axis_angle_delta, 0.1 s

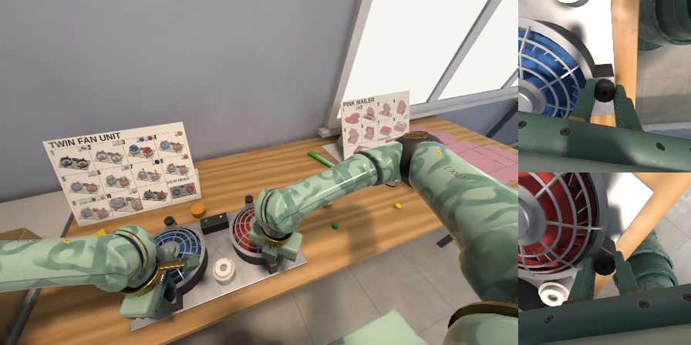R 328 -133 892, 0 0 -100, -69 -72 0, 26. L 328 127 892, 0 0 -100, -95 32 0, 26. Base. Camera 143 -28 1384, 70 -25 -67, -34 -94 0

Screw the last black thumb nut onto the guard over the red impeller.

right position: 0.0 0.0 -0.1; rotation: 0.20 0.09 -0.98 0.6; gripper: 0.0
left position: 0.0 0.0 -0.1; rotation: -0.04 0.07 -1.00 0.6; gripper: 1.6
base: 0.0 0.0 0.0
